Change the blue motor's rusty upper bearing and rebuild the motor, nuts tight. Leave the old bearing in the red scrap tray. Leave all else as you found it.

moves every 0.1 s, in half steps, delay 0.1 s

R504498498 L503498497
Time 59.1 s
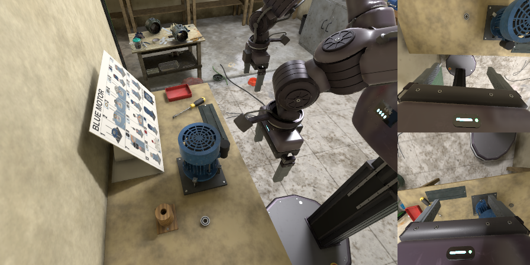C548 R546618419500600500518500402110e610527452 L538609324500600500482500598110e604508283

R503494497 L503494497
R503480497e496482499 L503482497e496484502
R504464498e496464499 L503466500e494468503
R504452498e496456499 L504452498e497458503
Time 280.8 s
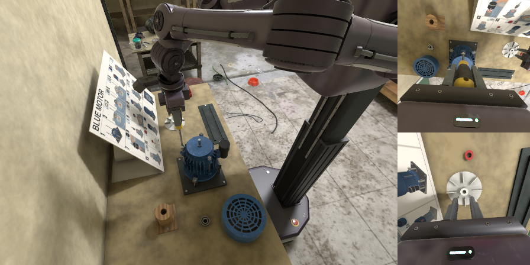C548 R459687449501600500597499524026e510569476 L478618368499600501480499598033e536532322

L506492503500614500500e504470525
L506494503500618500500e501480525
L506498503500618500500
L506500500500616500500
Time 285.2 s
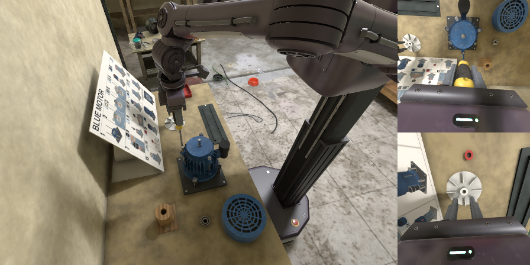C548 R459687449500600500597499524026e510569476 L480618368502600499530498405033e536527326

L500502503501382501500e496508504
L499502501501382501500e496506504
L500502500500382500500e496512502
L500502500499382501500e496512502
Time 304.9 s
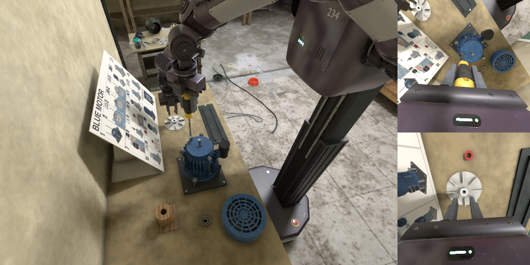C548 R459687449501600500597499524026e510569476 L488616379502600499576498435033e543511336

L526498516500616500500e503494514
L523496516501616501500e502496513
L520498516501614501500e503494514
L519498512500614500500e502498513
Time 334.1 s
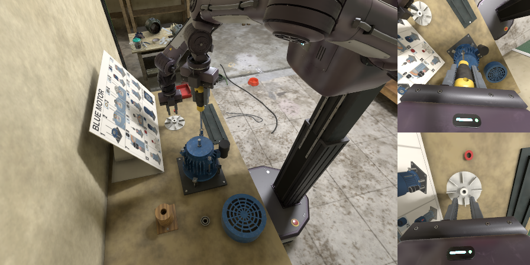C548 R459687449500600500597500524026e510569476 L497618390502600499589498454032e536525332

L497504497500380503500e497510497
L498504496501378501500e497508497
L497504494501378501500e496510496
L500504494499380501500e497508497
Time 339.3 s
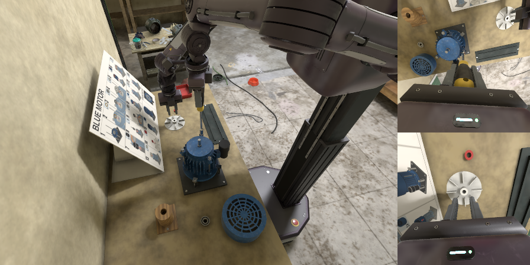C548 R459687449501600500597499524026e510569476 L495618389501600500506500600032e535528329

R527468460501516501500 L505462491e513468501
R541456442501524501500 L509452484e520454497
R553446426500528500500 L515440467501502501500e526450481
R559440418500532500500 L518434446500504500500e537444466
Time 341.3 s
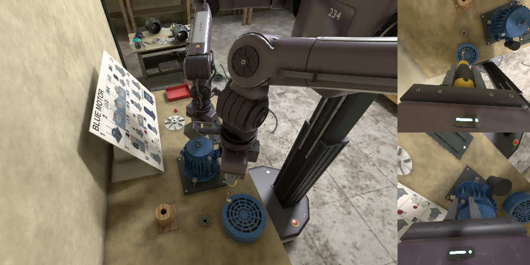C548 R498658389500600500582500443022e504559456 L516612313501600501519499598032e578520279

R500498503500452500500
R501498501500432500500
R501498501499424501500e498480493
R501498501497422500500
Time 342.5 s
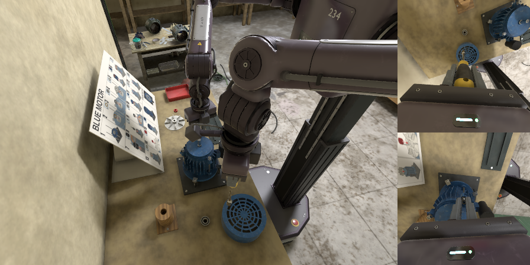C548 R497657389500600501590500543009e504551453 L516612313501600501519499598032e579521278

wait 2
R502500504 L502498504
R500500506 L500498506
hold
R502500504
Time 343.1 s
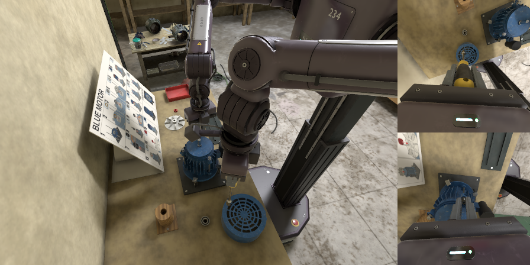C548 R496657389500600500591500542009e504551453 L516612313501600501519499598032e578521279

hold
hold
R503486503
R500474506
R498468517
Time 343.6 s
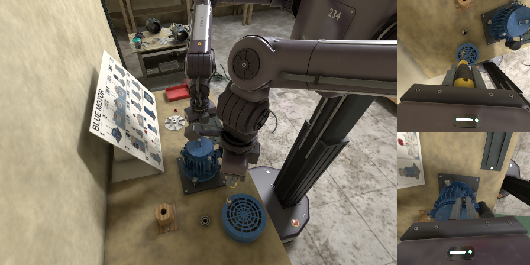C548 R496656390500600500591500542009e504551454 L515612313501600501519499598032e578521279

R497474533500502500500
R495498558500504500500e506492547
R490526581500506500500e509504558
R487550592500508500500e512520563
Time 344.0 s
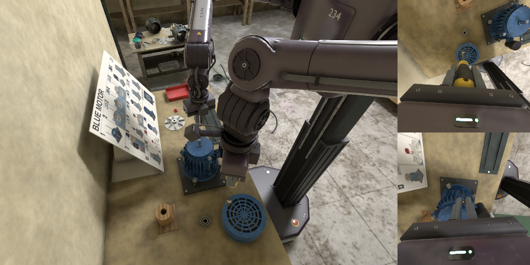C548 R495652397500600501591500541009e505548461 L516612313501600501519499598032e578521279

R487562595500508500500e513528562
R487566595499508501500e516528556
R486568594499508501500e523540560
R488568594500508500500e526548557
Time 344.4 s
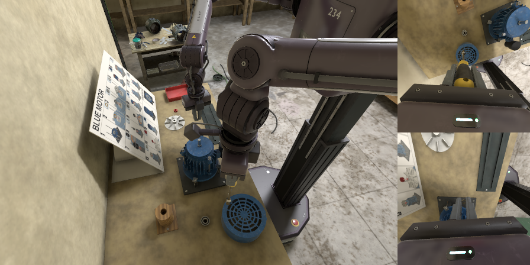C548 R492665417500600500593500535009e508552475 L515612313501600501519499598032e578520279

R487566595500508500500e530544556
R486566594499508501500e531544549
R486566594499508501500e525534535
R487566592501506501500e523530528
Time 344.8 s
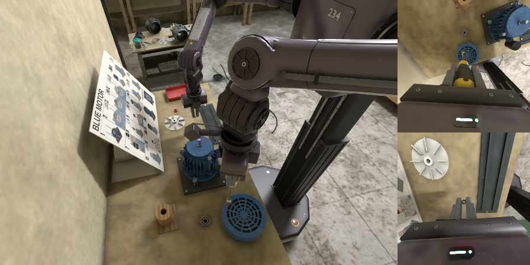C548 R489680437500600500595500530009e515562488 L515612313501600501519499598032e578521279

R488564588501506501500e523538522
R491556571500506500500e517536511
R494548550500504500500e507526498
R498540528
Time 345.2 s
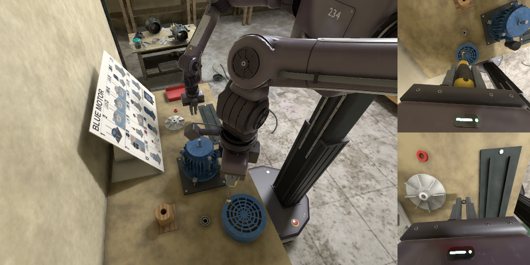C548 R486695456501600500597499525009e520569493 L515612313501600501519499598032e578521279

R500534514500502503500
R500528506
R501524501500500500500
R503512500
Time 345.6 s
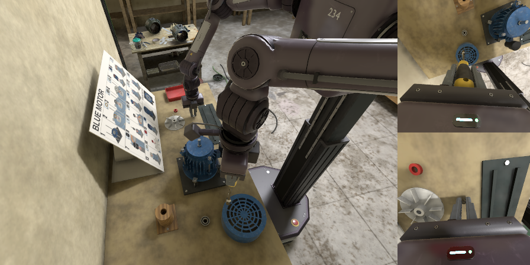C548 R485702460500600500597500524009e520574492 L515612313501600501519499598032e578521279

hold
L503498500
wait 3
R501500499
hold
hold
R501500499500500500513
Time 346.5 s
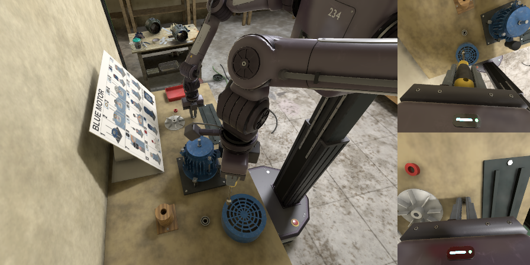C548 R485705460500600500597500524009e520575490 L515612313501600501519499598032e578521279

hold
hold
hold
hold
hold
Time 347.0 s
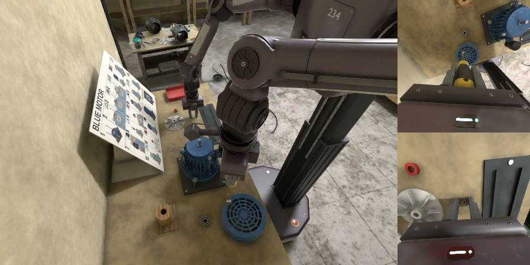C548 R485705460500600500597499524022e519575490 L515612313501600501519499598032e578521279

R503490500
R501480499
R501466490500498500500
R502450477500492500500
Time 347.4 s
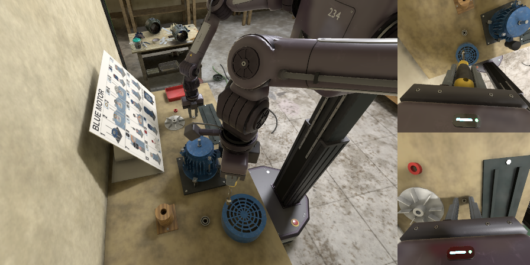C548 R485702460500600500597500524022e520574491 L515612313501600501519499598032e578521279

R499438455500484500500
R497434428500476500500e477470478
R496432411500472500500e469468465
R495432407500470500500
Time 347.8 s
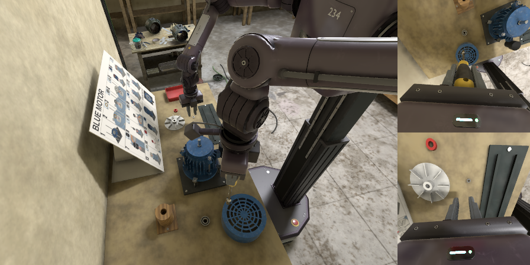C548 R484689448500600500593500538022e518568491 L515611314501600501519499598032e578521279

R495434407500468500500
R496434408500468500500
R496432408500468500500
R496432408500468500500
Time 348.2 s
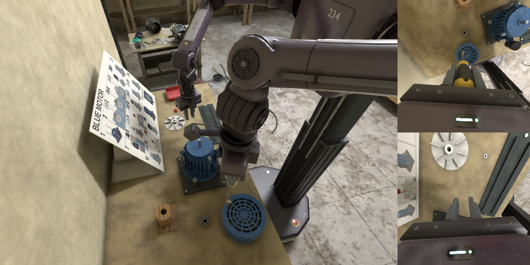C548 R483676430500600500583500556022e512562483 L515612313501600501519499598032e578521279

R496434408500470500500e471472429
R496434408501470499500e477466426
R493436405500468500500
R493442403500468500500
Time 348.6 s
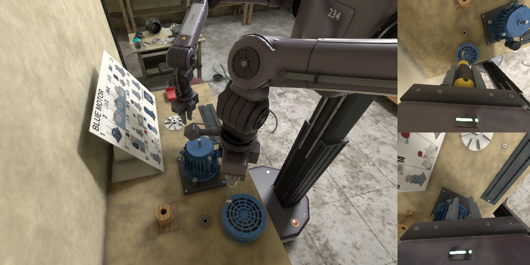C548 R481662409500600500567500574022e506555469 L515612313501600501519499598032e578521279

R494456401500466500500
R494470393500464500500
R496484397500464500500
R494492404499468501500
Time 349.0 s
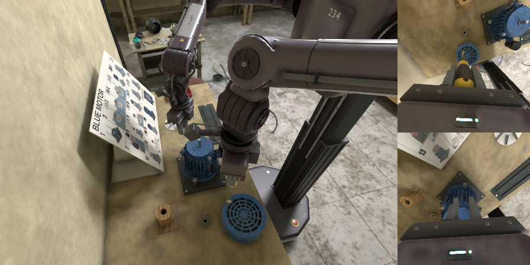C548 R479652383500600500542499591022e504551449 L515612313501600501519499598032e578521279

R496506425499474501500
R499524455500482500500
R499532480
R500528494499498501500
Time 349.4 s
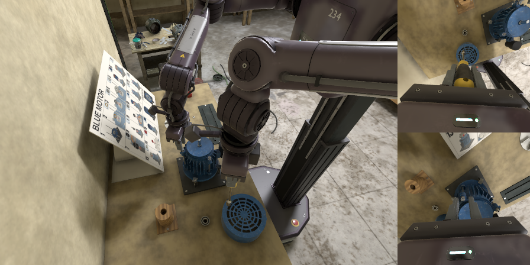C548 R478654369500600501527499596022e506553431 L516612313501600501519499598032e578521279

R503520503499498501478
hold
R503500503
hold
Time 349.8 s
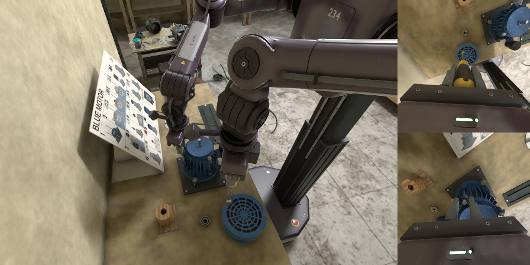C548 R478658368500600500525500597022e507556429 L515612313501600501519499598032e578521279

hold
hold
hold
hold
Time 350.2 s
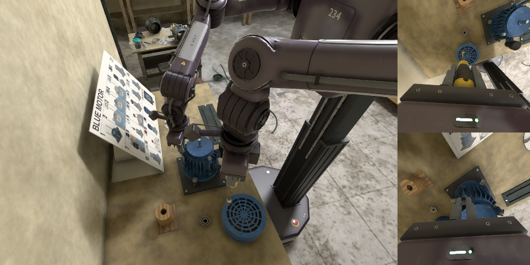C548 R478658369500600501525499597009e507556429 L516612313501600501519499598032e578521279

R500498500497494500500e503492494
R500498500497484500500e500492492
R501498499499464501500
R501498499499440501500
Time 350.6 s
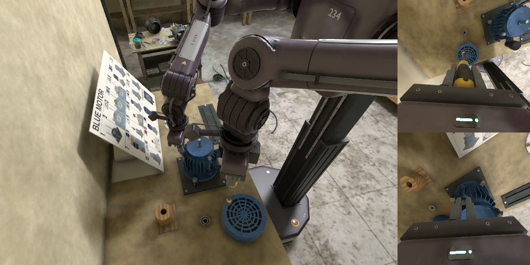C548 R478658369500600500517499599009e507555429 L516612313501600501519499598032e578521279

R501498496499426501500
R503498497500420500500
R504498496500418500500
R504498498497422500500
